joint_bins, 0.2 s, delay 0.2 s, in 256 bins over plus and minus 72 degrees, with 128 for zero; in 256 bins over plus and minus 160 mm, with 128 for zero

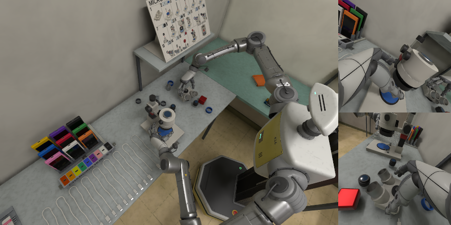R joints 78 81 -89 101 133 -43 -36, 592 -333 71, -20 17 -96, 59 81 2, 104, tips 9 -10 133, 25 112 135, 7 113 136, -11 43 71. L joints 38 52 -52 117 30 -22 108, 636 52 132, 0 -93 -37, -100 0 -1, 97, tips 10 5 134, 25 -108 136, 7 -109 135, -11 -43 72. Torso joints 684. Base. Camera 501 492 995, 13 -54 -83, -94 -34 7

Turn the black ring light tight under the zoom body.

128 128 128 128 128 128 128 254 128 128 128 128 128 128 128 128 128 128 128 128 129 125 127 126 129 130 127 229 128 127 128 128 130 128 128 128 128 128 128 128 128 128 128 128
